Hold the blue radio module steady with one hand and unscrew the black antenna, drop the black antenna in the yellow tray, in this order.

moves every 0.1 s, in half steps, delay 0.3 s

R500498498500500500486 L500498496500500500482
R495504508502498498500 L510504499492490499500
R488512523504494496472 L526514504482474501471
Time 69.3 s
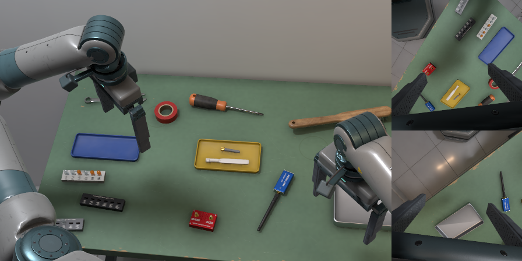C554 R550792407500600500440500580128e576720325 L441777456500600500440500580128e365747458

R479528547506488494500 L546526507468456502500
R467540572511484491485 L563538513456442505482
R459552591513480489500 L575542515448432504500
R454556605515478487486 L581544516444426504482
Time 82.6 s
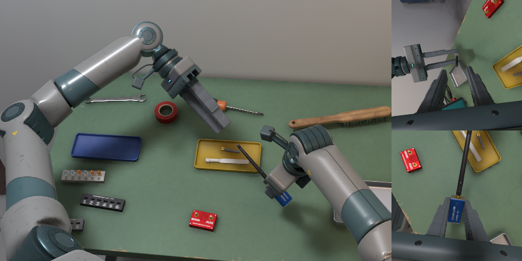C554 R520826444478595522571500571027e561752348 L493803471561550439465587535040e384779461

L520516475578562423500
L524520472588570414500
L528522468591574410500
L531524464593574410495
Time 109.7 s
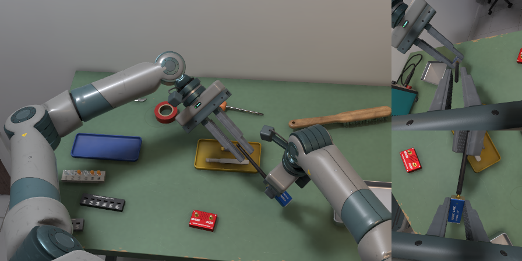C554 R520826444478595522571500570027e561752348 L506813458562549439432573490017e388784460

L498498498584568416500
L498498498586566418500
L500498498586566418500
L500498496586568418500
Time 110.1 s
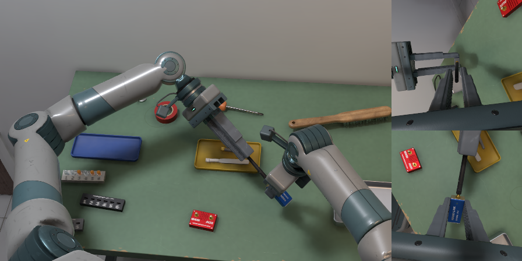C554 R520826444478595522571500570027e561752348 L505813458562549439478586547017e389789459

L500498496586568416500e521532489
L500498496584568416500
L500498496584568416500
L498496496586568418500
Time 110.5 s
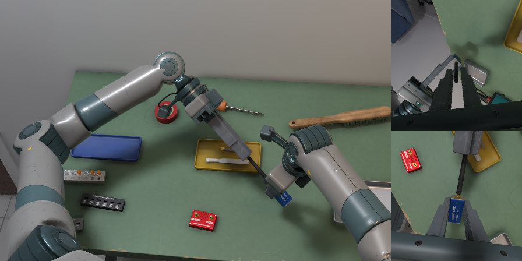C554 R520826444478595522571500570027e561752348 L506813458562550439529558576017e392795457

L500496498586566416500
L500498498586568416500
L500498496584568416500
L500498498582564422500e521524489
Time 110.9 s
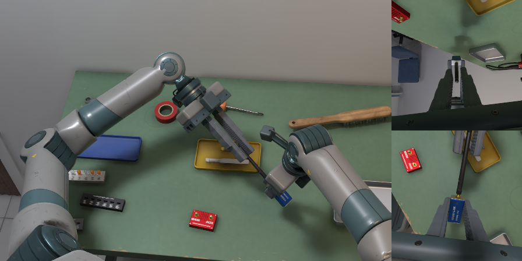C554 R520826444478595522571500570027e561752348 L506813458562549439571497570017e394800454

L498498496558546442500
L498498498534526468500
hold
L500496496504504496483
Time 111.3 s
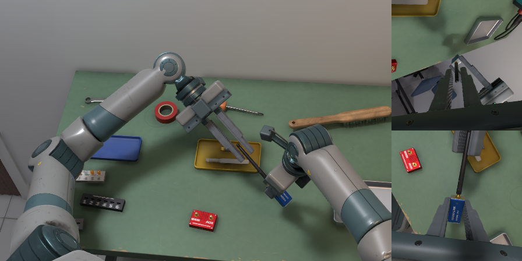C554 R520826444478595522571500570027e561752348 L506813458562549439573436522017e397804452

hold
hold
hold
L500496496496496504500
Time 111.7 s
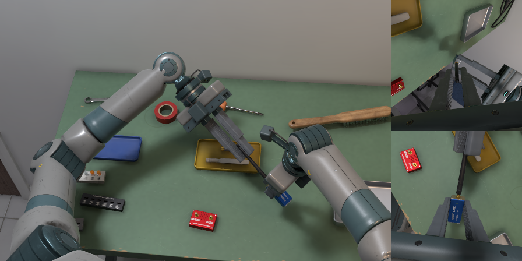C554 R520826444479595522571500571027e561752348 L505813458562550439570431515006e397804452

L500498498474478524500
L500498498448458550500
L498498498429444569500
L498496498420436579500
L500496496418434580500
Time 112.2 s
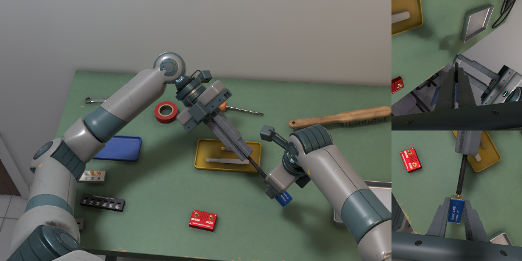C554 R520826444479595522571500571027e561752348 L506813458562550439574437523006e397803453

L500496496416432582500
L500496496416432582500e485468515
L500498496414432582500
L500498498414432582500
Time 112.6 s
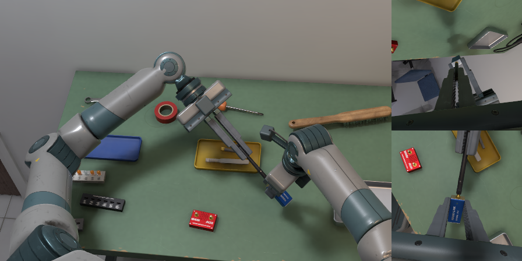C554 R520826444479595522571500570027e561752348 L505813458562550439571498570006e394799455

L500498498416432582500
L500496498416432582500
L500496498416432582500
L500496498416430584500
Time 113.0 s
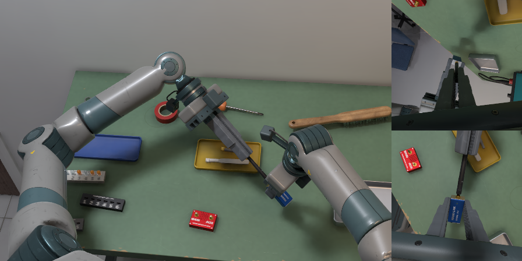C554 R520826444479595522571500570027e561752348 L506813458562550439535552578006e391794457

L500498498416430582500
L500498498416430582500e491466511
L500498498416432582500
L498498498416432582500
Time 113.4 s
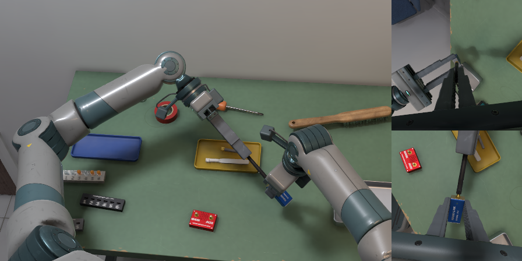C554 R520826444479595522571500570027e561752348 L506813458562550439470586540006e389789459

L500498498416432582500
L500498498416430582500
L500496498416430582500
L500496496414430582500
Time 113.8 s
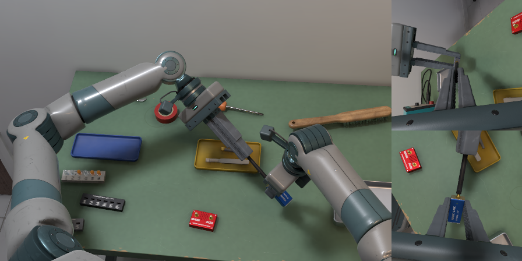C554 R520826444479595522571500570027e560752348 L505813458562550439432572490006e388783461

L500496498414432582500
L498496498414432582500
L498496500416432582500
L498496500416432582500
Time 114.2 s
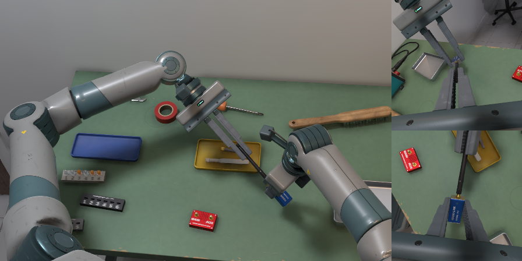C554 R520826444479595522571500570027e560752348 L505813458562550439424520439006e387779462

L496496500420436579500e499472508
L496496500442452558500
hold
L500496498487488513500
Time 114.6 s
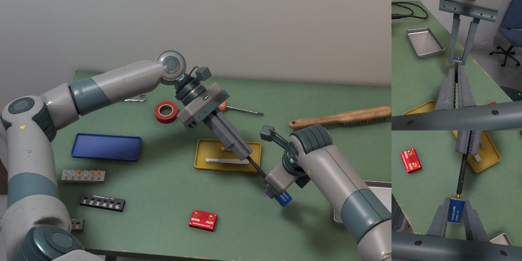C554 R520826444478595522571500570027e561752348 L505813459562549439457456421006e387775463

hold
hold
L498498496
L494494500
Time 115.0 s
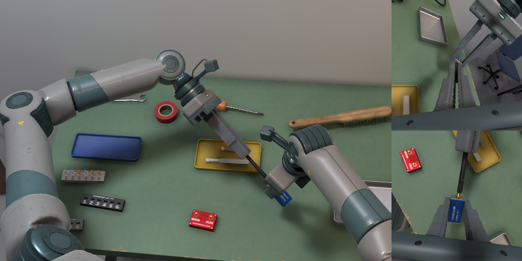C554 R520826444478595522571500570027e561752348 L505813459562549439480435427006e386773463

L487490507
R502500500500484496500 L481488519504498496500
R503506508503458486500 L476492530515494487500
R505510514506432478500 L469508546528490476500
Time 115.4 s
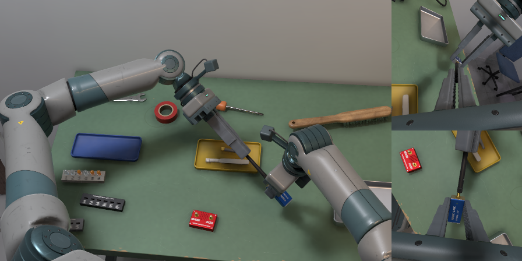C554 R520826444478595522571500571027e561752348 L504812460562549439480435427006e385773463

R507514519506416472500 L461530563545484465500
R509516521506410470500 L454550579559480460500
R511518521506408470500 L451564591571476459500
R511518521506408470500 L456574583573476465500
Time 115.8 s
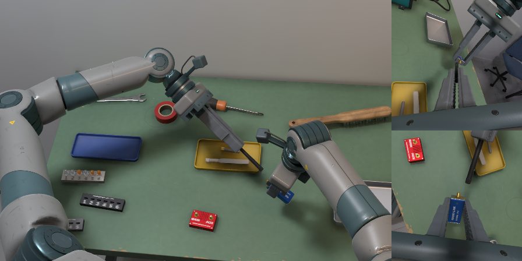C554 R521828447482597517541491591027e556753352 L499815468572549451477450416006e378770461

R513518521506408470500 L467584566568478475500
R511520521506408470500 L479580541553482486500
R511520519506408470500 L488568521533490492500
R509522519506406470500 L495548508516494497500
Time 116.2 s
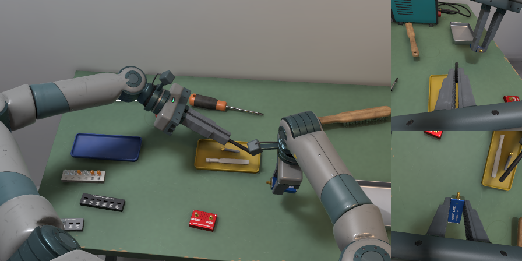C554 R523831450489598513496486599027e548753357 L493825479585547476481485403006e365765456

R509522517506406472500 L498526502
R509524517506406472500
R509524515508408471500
R507528515508414472500
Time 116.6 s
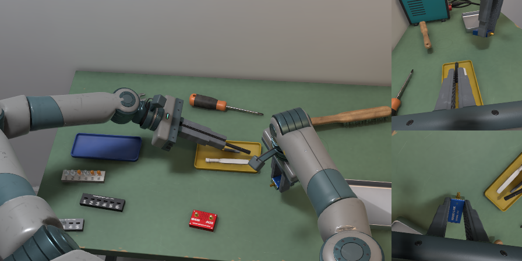C554 R524835454498599513440488579027e542755361 L492835483587547487486500401006e364768455

R505536512506422474500
R503544510503442482500
R502548504503464488500
R500540500
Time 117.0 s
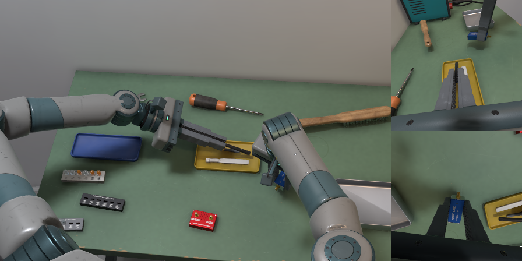C554 R526840456505598518412496547027e540757362 L492835482587547488486500401006e364768455

R502524498
hold
hold
hold
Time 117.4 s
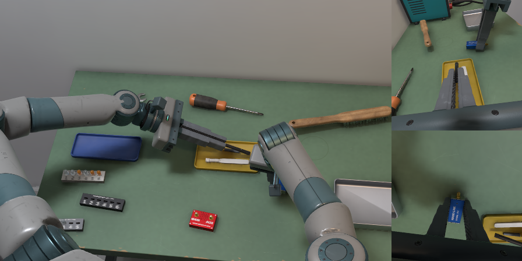C554 R526847457507598519406500533027e538761362 L492835482587547487486500401006e364768455

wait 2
L498508498
L496518498502500500500
hold
R498498496500500500519 L498510496502500500514
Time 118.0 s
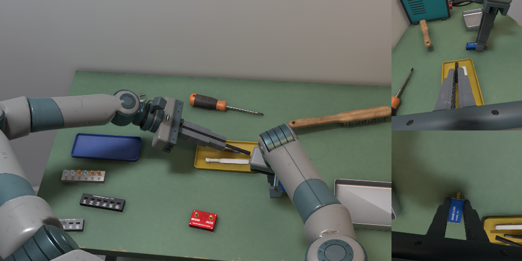C554 R526847457507598520405500533027e538761362 L492835482587547487486500401006e364768455

L500502496500500500510
hold
hold
R500494496 L498494498
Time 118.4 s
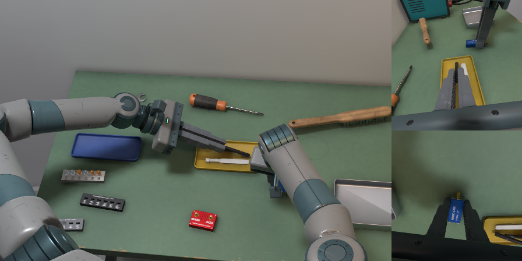C554 R526847457507598520406500533045e538761362 L492838482587547488486500401020e364770455

R500478498 L494474498
R500458498500500500504 L490450499502500500510
R500428496 L478418500
R500406496500500500508 L468394502500500500512
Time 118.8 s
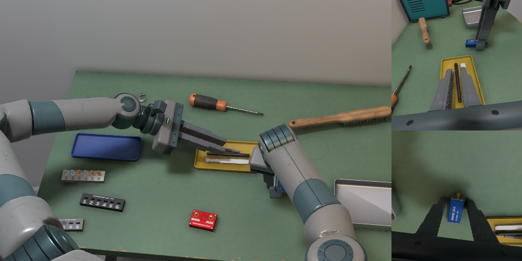C554 R526847457507598519405500533046e538761362 L492837482587547488486500401016e364769455

R500394496 L456386503
R498396496500500500505 L448390502500500500512
R498412496 L452408503
R500432498 L458430501
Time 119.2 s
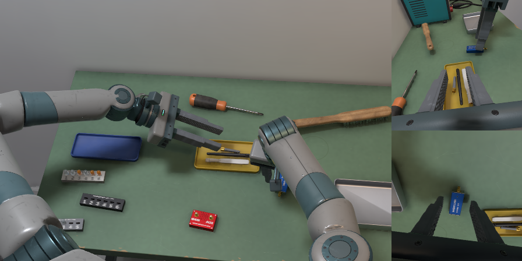C554 R526836457507598519406500533056e541753362 L488825483587547488486500401038e359756454

R500448496 L466448502
R498466498 L476464500
R500478496
R500490496 L494490498
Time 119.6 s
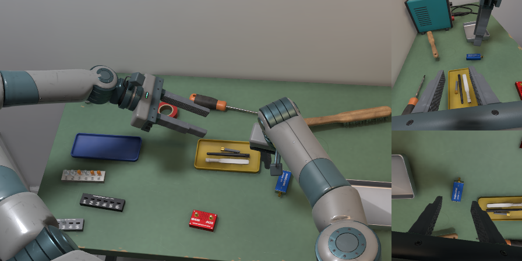C554 R526823457507598519406500533061e542745362 L481811484587548488486501401050e355741452

hold
hold
hold
hold
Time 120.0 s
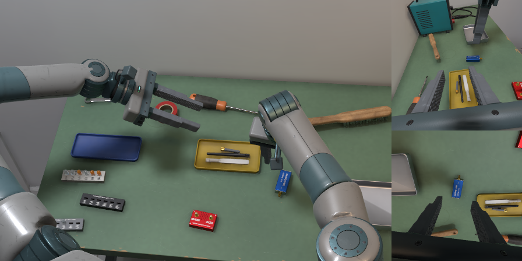C554 R526820457507598519406500533061e542744362 L479808484587547488486501401050e354739451

hold
hold
hold
hold
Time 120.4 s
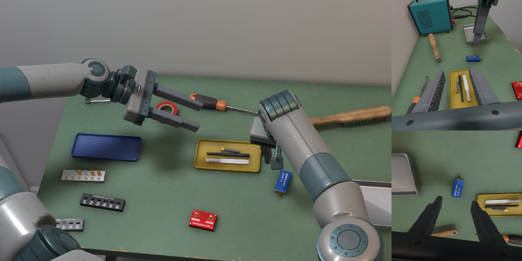C554 R526820457507598519406500533061e542744362 L479808484587547488486500401050e354739451

hold
hold
hold
hold
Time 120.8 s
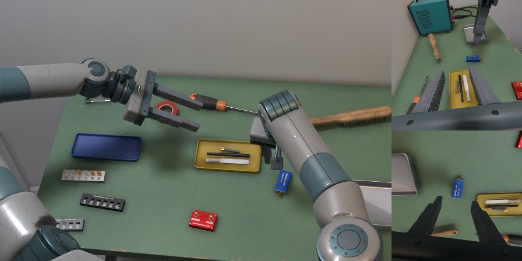C554 R526820457507598519405500533061e542744362 L479808484587547488486500401050e354739451

done
